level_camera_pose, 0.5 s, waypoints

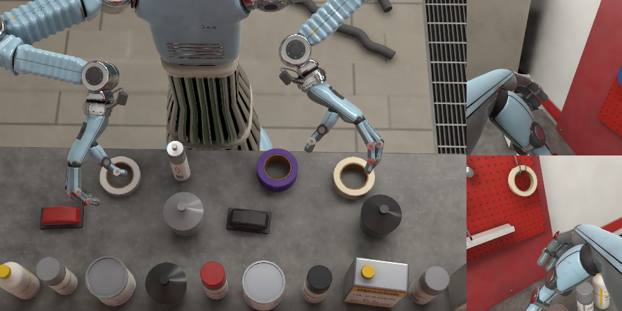R -327 1463 509, 57 66 -49, -67 2 -74, 70, tips 16 42 128, 25 129 127, 6 129 127, -11 129 122, -28 130 106. L 187 1392 547, -27 60 -75, -93 5 37, 108, tips 16 -23 126, 25 -155 127, 7 -155 127, -11 -156 122, -28 -156 103. Camera 1937, -3 93 37, 100 3 0
R418866377557566451433502426070t500500500i500500500m500500500r500500500l500500500 L547848387473560425407505537108t500500500i500500500m500500500r500500500l500500500

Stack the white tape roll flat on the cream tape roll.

R412885377553575461457485411042t500515500i500488500m500489500r500490500l500493500 L547848387473560424407505537108
